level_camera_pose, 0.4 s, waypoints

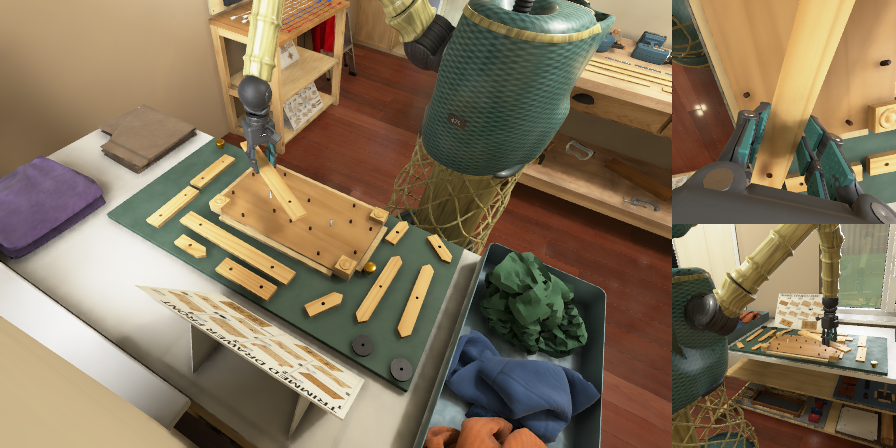R -179 719 854, 0 100 -2, -85 -1 -52, 44. Base. Camera 825, 5 76 65, 100 -7 0
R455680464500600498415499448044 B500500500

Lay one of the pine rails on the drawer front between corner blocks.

R482681461502600499444500417035
